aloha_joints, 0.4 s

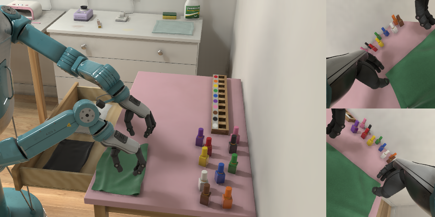R joints 63 27 -38 85 29 -78 30, 673 -217 827, 3 0 -100, 100 2 3, 31, tips 15 23 124, 21 69 125, 4 70 125. L joints 75 -5 -55 62 17 -80 51, 669 -23 826, 2 1 -100, -100 -1 -2, 31, tips 15 -24 124, 21 -70 125, 4 -70 126. Torso joints 198. Base. Camera 877 -1088 1560, -10 86 -51, 99 14 3
[1.313, -0.080, -0.968, 1.077, 0.290, -1.399, 0.891, 0.33, 0.015, -0.024, 0.124, 0.021, -0.070, 0.125, 0.004, -0.070, 0.126, 1.103, 0.464, -0.666, 1.479, 0.500, -1.369, 0.530, 0.32, 0.015, 0.023, 0.124, 0.021, 0.069, 0.125, 0.004, 0.070, 0.125, 0.198, 0.000, 0.000, 0.000]

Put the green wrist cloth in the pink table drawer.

[1.394, -0.125, -1.042, 0.890, 0.378, -1.288, 0.898, 0.33, 0.015, -0.023, 0.124, 0.021, -0.070, 0.125, 0.004, -0.070, 0.126, 1.140, 0.436, -0.671, 1.360, 0.511, -1.317, 0.481, 0.33, 0.015, 0.023, 0.124, 0.021, 0.069, 0.125, 0.004, 0.070, 0.125, 0.198, 0.000, 0.000, 0.000]
